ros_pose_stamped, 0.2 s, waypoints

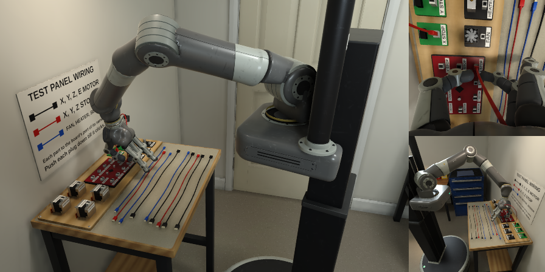R 636 97 41, 2 -23 -97, -97 -22 4, 11, tips 0 -18 158, 30 105 173, 0 16 161, -30 95 176. Base. Camera -155 898 694, 43 -78 -45, -88 -48 -1
pose: {position: {x: 0.6359, y: 0.0968, z: 0.0405}, orientation: {x: 0.777, y: -0.619, z: 0.077, w: 0.084}}
gripper: {position: 0.0112}
thumb: {thumb_x: 0.0000, thumb_y: -0.0183, thumb_z: 0.1584}
index: {index_x: 0.0303, index_y: 0.1046, index_z: 0.1725}
middle: {middle_x: 0.0000, middle_y: 0.0162, middle_z: 0.1607}
ring: {ring_x: -0.0303, ring_y: 0.0949, ring_z: 0.1764}
base: {forward: 0.0000, left: 0.0000, turn_left: 0.000}

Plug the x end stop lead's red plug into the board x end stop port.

pose: {position: {x: 0.6305, y: 0.1067, z: 0.0604}, orientation: {x: 0.777, y: -0.619, z: 0.077, w: 0.084}}
gripper: {position: 0.0132}
thumb: {thumb_x: 0.0000, thumb_y: -0.0194, thumb_z: 0.1583}
index: {index_x: 0.0303, index_y: 0.1154, index_z: 0.1646}
middle: {middle_x: 0.0000, middle_y: 0.0171, middle_z: 0.1606}
ring: {ring_x: -0.0303, ring_y: 0.1178, ring_z: 0.1624}
